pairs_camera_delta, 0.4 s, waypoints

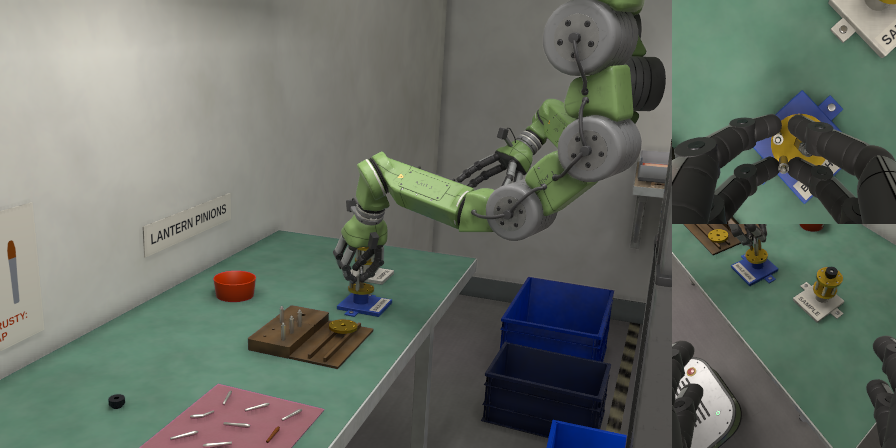R 357 -80 1764, -69 72 -10, -46 -33 83, 126, tips 18 -74 147, 18 74 147, -18 74 147, -18 -74 147. L 42 103 1583, -17 79 59, 92 -9 38, 4, tips 18 10 146, 18 -10 146, -18 -10 147, -18 10 147. Base. Camera 1407, 2 -96 -27

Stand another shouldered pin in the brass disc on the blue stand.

R: position x=+0 y=+0 z=+0 rotation rx=+0.1 ry=+0.0 rz=+0.1 | L: position x=+0 y=+3 z=+1 grip=+1 thumb thumb_x=+0 thumb_y=+0 thumb_z=+0 index index_x=+0 index_y=+0 index_z=+0 middle middle_x=+0 middle_y=+4 middle_z=-2 ring ring_x=+0 ring_y=-5 ring_z=-2
